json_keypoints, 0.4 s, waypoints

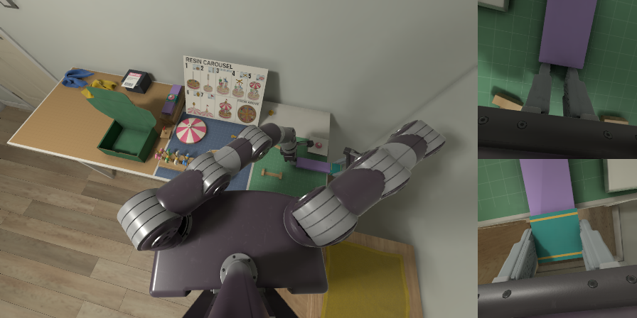R 336 -490 25, 10 38 -92, 97 -25 1, 54. L 389 -287 21, -10 -36 -93, -97 25 0, 20. Base. Camera 3 -6 889, 42 -1 -91, -2 -100 0
{"right": {"points": [323.1, -535.2, 135.0, 300.1, -480.8, 24.2, 371.3, -499.3, 24.8]}, "left": {"points": [400.5, -242.9, 132.5, 369.4, -281.6, 21.5, 408.1, -291.6, 21.3]}, "base": [0.0, 0.0, 0.000]}

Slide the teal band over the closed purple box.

{"right": {"points": [345.6, -449.0, 138.0, 323.8, -397.3, 26.5, 391.0, -414.6, 26.9]}, "left": {"points": [400.7, -242.3, 132.1, 369.6, -281.1, 21.1, 408.4, -291.0, 20.9]}, "base": [0.0, -0.1, 0.000]}
